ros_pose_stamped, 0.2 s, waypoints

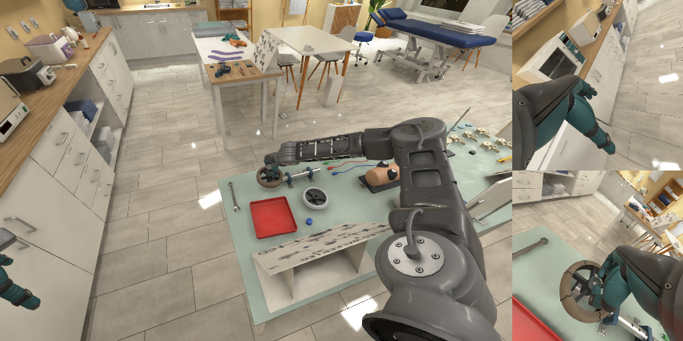R 453 -630 94, -1 1 -100, 81 -59 -2, 8, tips 18 30 107, 18 64 108, 6 44 74, -10 40 66. L 600 60 390, 0 0 -100, -100 0 0, 96, tips 15 12 123, 21 -106 124, 4 -106 125, -13 -107 122. Head -60 47. Camera 200 -69 767, 35 -59 -73, -86 -51 0
right_pose: {position: {x: 0.4533, y: -0.6301, z: 0.0938}, orientation: {x: -0.890, y: -0.455, z: 0.004, w: 0.007}}
right_gripper: {position: 0.0082}
right_thumb: {thumb_x: 0.0179, thumb_y: 0.0304, thumb_z: 0.1066}
right_index: {index_x: 0.0180, index_y: 0.0637, index_z: 0.1078}
right_middle: {middle_x: 0.0062, middle_y: 0.0435, middle_z: 0.0738}
right_ring: {ring_x: -0.0100, ring_y: 0.0404, ring_z: 0.0657}
left_pose: {position: {x: 0.5996, y: 0.0601, z: 0.3905}, orientation: {x: 0.707, y: -0.707, z: 0.000, w: 0.000}}
left_gripper: {position: 0.0960}
left_thumb: {thumb_x: 0.0151, thumb_y: 0.0120, thumb_z: 0.1231}
left_index: {index_x: 0.0211, index_y: -0.1057, index_z: 0.1242}
left_middle: {middle_x: 0.0040, middle_y: -0.1062, middle_z: 0.1253}
left_ring: {ring_x: -0.0125, ring_y: -0.1069, ring_z: 0.1215}
head: {pan: -1.039, tilt: 0.819}

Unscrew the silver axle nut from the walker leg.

right_pose: {position: {x: 0.4529, y: -0.6293, z: 0.0948}, orientation: {x: -0.966, y: -0.260, z: 0.002, w: 0.004}}
right_thumb: {thumb_x: 0.0179, thumb_y: 0.0305, thumb_z: 0.1066}
right_index: {index_x: 0.0187, index_y: 0.0642, index_z: 0.1076}
right_middle: {middle_x: 0.0062, middle_y: 0.0435, middle_z: 0.0744}
right_ring: {ring_x: -0.0100, ring_y: 0.0404, ring_z: 0.0658}
left_pose: {position: {x: 0.5997, y: 0.0599, z: 0.3906}, orientation: {x: 0.708, y: -0.706, z: 0.000, w: 0.000}}
head: {pan: -1.036, tilt: 0.820}
